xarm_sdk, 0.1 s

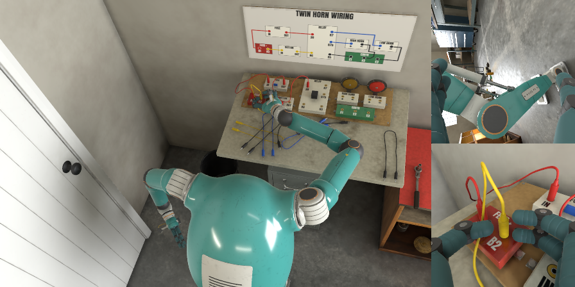R 662 88 914, 69 66 -30, 69 -72 0, 20, tips 0 -19 130, 12 18 130, -12 18 130. L 24 370 455, -68 -63 -38, 24 29 -93, 126, tips 0 75 145, 12 -74 147, -12 -74 147. Base. Camera -509 -291 2340, 50 29 -82, 29 -94 -16
right.set_servo_cartesian([662.2, 87.7, 913.7, -179.6, -72.3, 43.2])
right.set_gripper_position(133)
right.move_thumb(0.0, -19.1, 129.5)
right.move_index(11.5, 17.7, 130.4)
right.move_middle(-11.5, 17.6, 130.4)
left.set_servo_cartesian([23.6, 369.9, 455.1, -112.2, -2.4, 133.8])
left.set_gripper_position(850)
left.move_thumb(0.0, 75.1, 145.4)
left.move_index(11.5, -74.1, 146.5)
left.move_middle(-11.5, -74.1, 146.5)
base.move(0.0, 0.0, 0.0)

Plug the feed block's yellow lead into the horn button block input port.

right.set_servo_cartesian([658.4, 84.4, 921.7, -179.6, -72.3, 43.2])
right.set_gripper_position(131)
right.move_thumb(0.0, -19.0, 129.7)
right.move_index(11.5, 17.6, 130.5)
right.move_middle(-11.5, 17.5, 130.4)
left.set_servo_cartesian([23.7, 370.0, 455.0, -112.1, -2.5, 133.8])
base.move(-0.1, 0.0, 0.0)
